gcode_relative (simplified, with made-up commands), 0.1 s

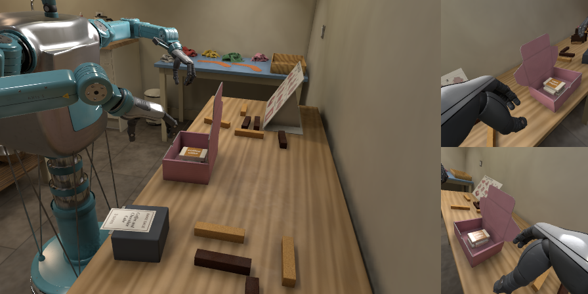R 461 -255 235, -10 38 -92, 90 43 8, 83, tips 15 -2 125, 21 96 126, 4 96 126. L 411 272 235, -4 -39 -92, -97 25 -7, 27, tips 15 -26 124, 22 -68 125, 4 -69 125. Base. Camera 722 -946 576, -9 88 -46, 99 13 5

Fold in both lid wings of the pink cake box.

T1 G91 G1 X0.0 Y0.0 Z0.0 A0.0 B0.0 C0.0 S83.2
T2 G91 G1 X0.0 Y0.0 Z0.0 A0.0 B0.0 C0.0 S27.7
